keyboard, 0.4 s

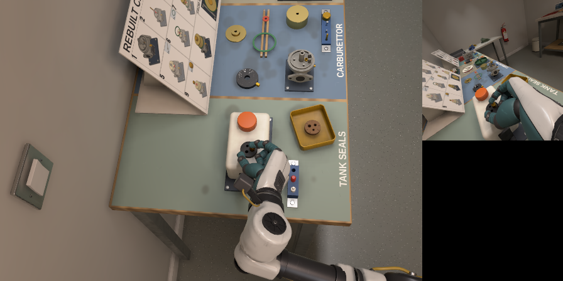R -20 847 368, -53 54 66, 78 -1 63, 8, tips 15 30 125, 17 62 125, 6 43 74, -10 40 66, -22 39 59. Base. Camera 1815, -11 90 42, 99 12 0

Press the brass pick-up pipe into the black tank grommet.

> f2 index -3 1 0
